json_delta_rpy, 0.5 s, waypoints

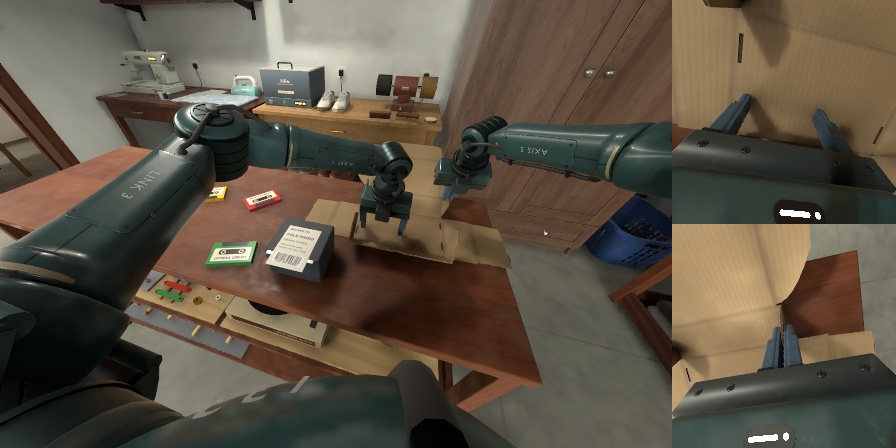R 688 -117 69, 41 1 -91, 4 -100 1, 4. L 570 39 17, 22 0 -98, -1 -100 0, 87. Base. Head 17 41. Camera 108 25 415, 72 22 -66, 29 -96 0

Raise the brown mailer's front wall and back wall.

{"right": {"position": {"x": -57.1, "y": 0.4, "z": -26.6}, "rotation": {"roll": 0.0, "pitch": 7.5, "yaw": 0.8}, "grip": 0.04}, "left": {"position": {"x": -2.6, "y": 2.0, "z": -16.0}, "rotation": {"roll": 1.1, "pitch": 1.1, "yaw": 0.6}, "grip": 0.80}, "base": {"forward": 0.1, "left": 0.1, "turn_left": 0.0}}
